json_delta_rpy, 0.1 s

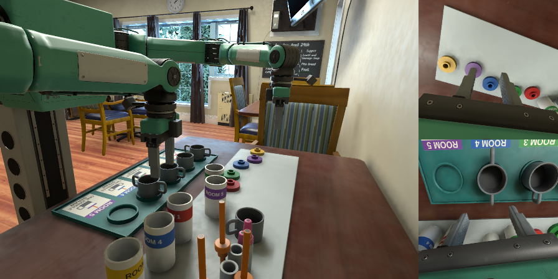R 495 -93 103, 0 0 -100, -14 99 0, 71. L 716 251 159, 0 0 -100, 15 -99 0, 42. Base. Camera 791 -539 326, -36 89 -28, 93 38 2

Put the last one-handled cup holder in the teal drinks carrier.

{"right": {"position": {"x": 20.5, "y": -3.9, "z": 4.8}, "rotation": {"roll": 0.0, "pitch": 0.0, "yaw": 3.0}, "grip": 0.70}}
